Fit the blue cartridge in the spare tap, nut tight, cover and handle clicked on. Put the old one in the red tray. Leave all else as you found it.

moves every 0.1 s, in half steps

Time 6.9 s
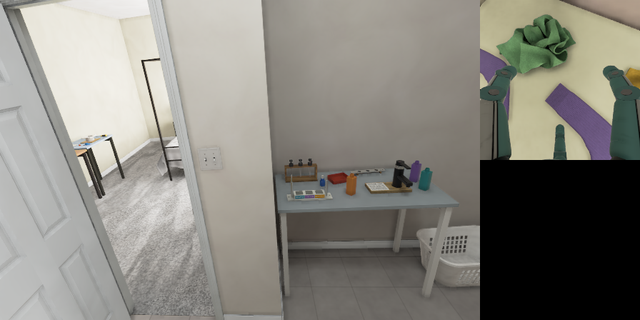C522 R654693819533580449407537499148t500416653i573542653m427542653e594647909

R500502500
R502492504t500506500i495497500m505497500
R507476513t500512500i490494500m510494500
R512458525500496498500i490494500m510494500
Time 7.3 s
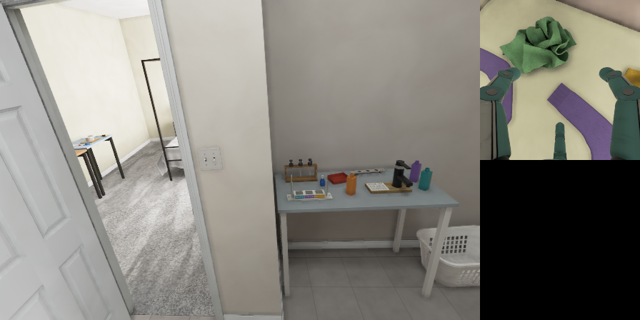C522 R655689820533580449407538499134t500424653i565538653m435538653e594647910

R516442538502492498500t500509500i491495500m509495500
R523436552502484496500t500506500i491495500m509495500
R528438563505474492500t500505500i491495500m509495500
R530450567507466491500t500505500i491495500m509495500
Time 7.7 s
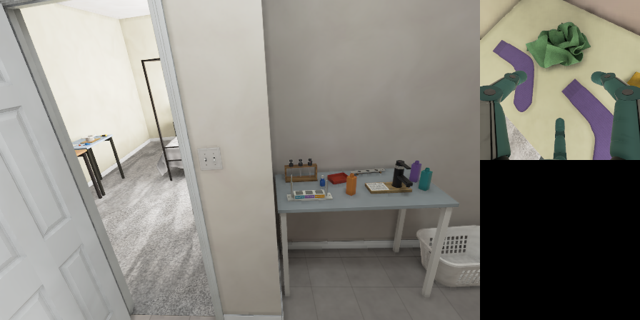C522 R660676832543579456410541486113t500433653i555532653m445532653e590646914

R528464563507462491500t500507500i491495500m509495500
R526472561507462491500t500508500i497498500m503498500
R526476559507462491500t500508500i496498500m504498500
R526476559507462491500t500508500i497498500m503498500
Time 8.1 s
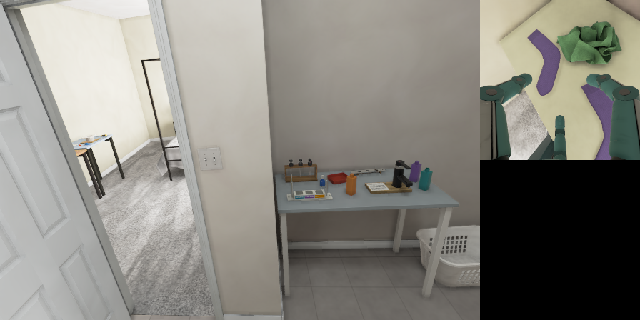C522 R666670846557578474419548465098t500442653i549528653m451528653e591646914

R526476559507462489500t500501500i494496500m506496500
R526478559509462489500t500513499i477487496m523487496
R526478559509462491500t500501500i499500500m501500500
R526478559507462491500t500502500
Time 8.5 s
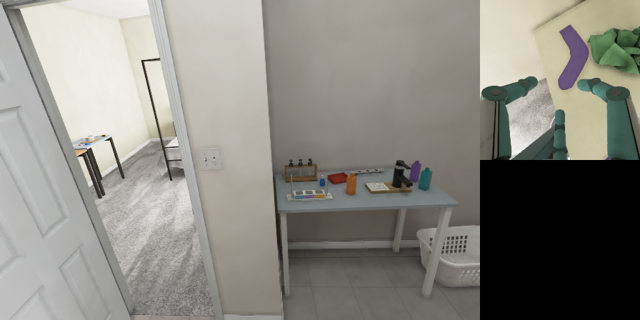C522 R672664859567574495435555448075t500449653i538522652m462522652e592647910

R527478557507462491500
R526478559507462491500t500499500
R526476559507462491500
R526476559509462491500
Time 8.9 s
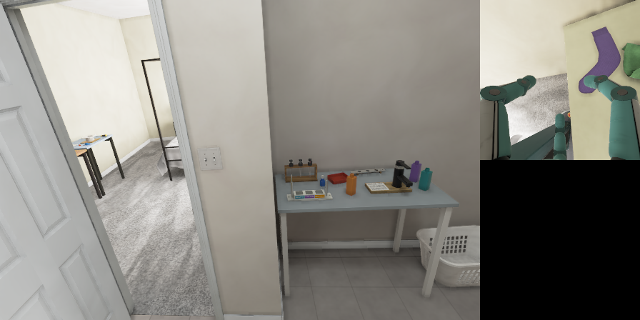C522 R677658872570569517455562435089t500447653i546526653m454526653e593648905

R529478557509462489500
R529478557507462489500
R528478559507462491500
R526476559507462491500
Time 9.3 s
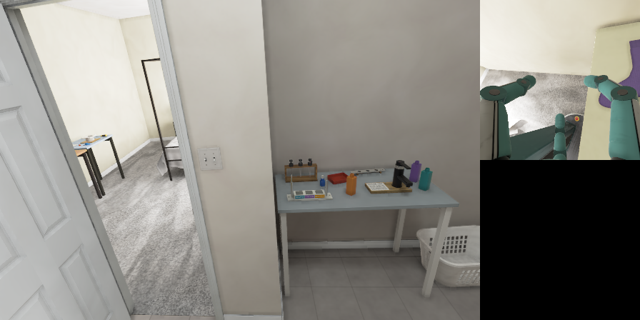C522 R683653885567563540479567429089t500447653i546526653m454526653e597648897

R527478557507464491500
R524482547507470493500
R517488534505478494500
R508494519502488496500
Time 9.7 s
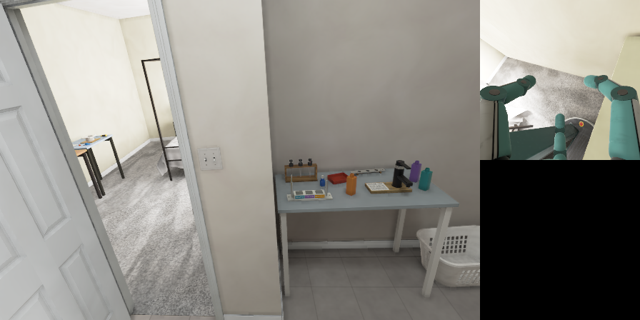C522 R688649895561558555496571429089t500447653i546526653m454526653e603648891

hold
hold
hold
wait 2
R502502500
